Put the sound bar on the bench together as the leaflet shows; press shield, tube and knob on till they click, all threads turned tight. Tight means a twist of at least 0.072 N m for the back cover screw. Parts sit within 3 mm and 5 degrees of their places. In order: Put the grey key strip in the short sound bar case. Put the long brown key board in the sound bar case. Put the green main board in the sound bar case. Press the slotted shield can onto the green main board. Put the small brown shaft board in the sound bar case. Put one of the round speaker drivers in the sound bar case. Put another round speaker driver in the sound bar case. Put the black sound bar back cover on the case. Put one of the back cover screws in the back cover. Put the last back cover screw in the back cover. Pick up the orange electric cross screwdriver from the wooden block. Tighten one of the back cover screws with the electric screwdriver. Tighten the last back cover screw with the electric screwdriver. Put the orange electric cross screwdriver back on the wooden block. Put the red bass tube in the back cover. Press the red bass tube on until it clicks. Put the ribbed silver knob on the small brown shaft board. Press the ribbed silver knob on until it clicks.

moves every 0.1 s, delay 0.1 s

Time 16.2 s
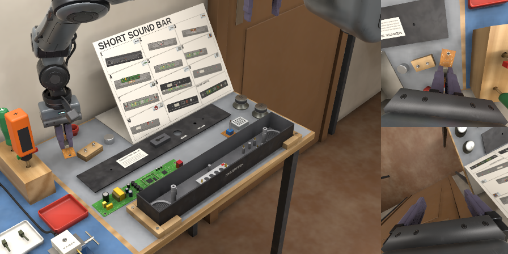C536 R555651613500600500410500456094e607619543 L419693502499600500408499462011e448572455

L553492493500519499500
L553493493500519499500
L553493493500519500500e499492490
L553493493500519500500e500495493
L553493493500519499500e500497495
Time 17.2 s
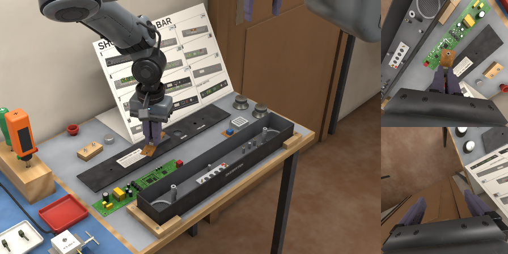C536 R555652613500600500410500456094e607619543 L477684493500600500406499533011e447567444

L552494493500519500500
L553494492499519500500
L550501493499517500500
L543512494500515500500e509522535
L533525495500512500500
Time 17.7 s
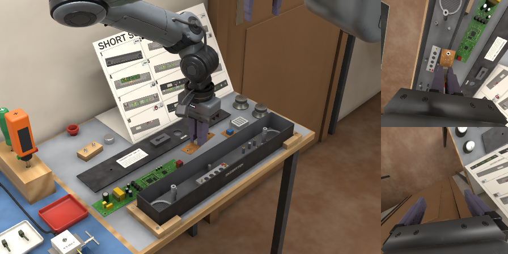C536 R555651613500600500410500456094e607619543 L505682489500600500423500564011e449575456

L520537497500507500500
L509538498500503500500
L502528499
L500516500
L500506500
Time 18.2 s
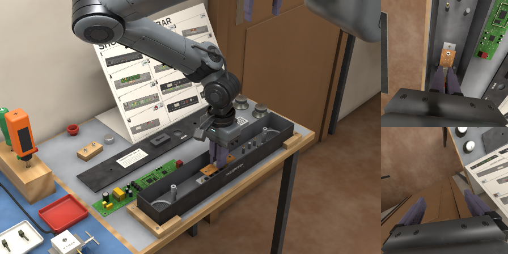C536 R556651613500600500410500456094e607619543 L515699488499600500432500573011e455587465

hold
hold
hold
L498500499
L496501497
L495501496
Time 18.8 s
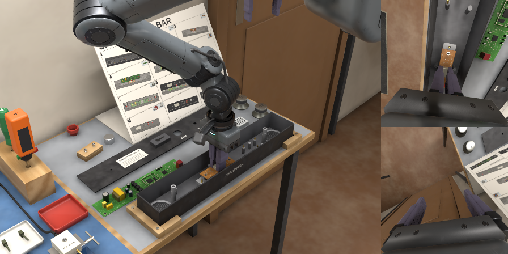C536 R556651613500600500410500456094e607619543 L515700487500600500431500573011e455588464

L496501496
L497501498
L498501499
L499503499
L500506499
